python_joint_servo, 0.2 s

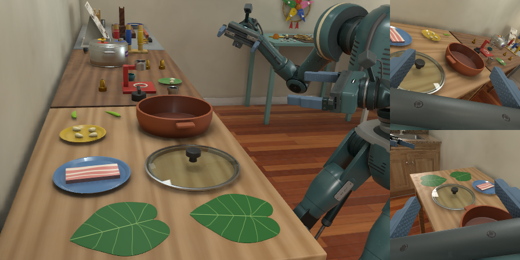R joints -16 41 55 121 -57 78 -63, 345 -359 282, 62 78 -10, 76 -56 33, 110. L joints 10 31 -8 140 -117 53 4, 411 82 252, 58 -80 -10, -77 -59 24, 110. Torso joints 392. Base. Camera 941 732 466, -36 -85 -38, -93 37 5
right.servo_j([-0.275, 0.715, 0.956, 2.105, -1.003, 1.355, -1.100])
right.gripper.move(0.110)
left.servo_j([0.183, 0.545, -0.141, 2.446, -2.036, 0.918, 0.071])
left.gripper.move(0.110)
torso.move(0.392)
base.move(0.000, 0.000, 0.000)

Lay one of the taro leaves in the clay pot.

right.servo_j([-0.274, 0.716, 0.952, 2.100, -1.003, 1.356, -1.103])
left.servo_j([0.187, 0.543, -0.146, 2.443, -2.040, 0.919, 0.071])
base.move(0.005, -0.006, -0.004)
